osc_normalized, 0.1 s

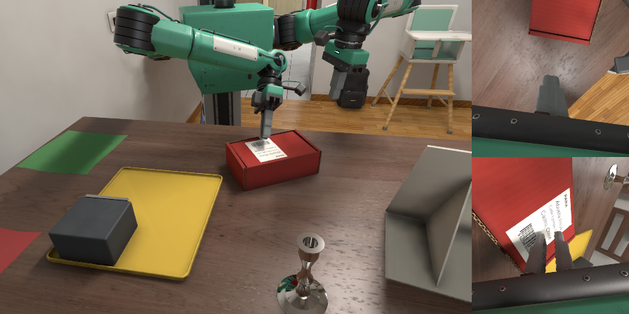R 562 0 106, 66 -28 -70, 74 8 67, 12. L 589 174 212, -6 -8 -99, -99 -11 7, 0. Base. Camera 1264 -241 504, -82 18 -54, 23 97 -2

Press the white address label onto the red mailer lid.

[0.032, 0.001, -0.028, 0.000, 0.000, 0.000, 0.78, 0.002, -0.001, -0.001, 0.000, 0.000, 0.000, 0.99, 0.000, 0.000, 0.000]
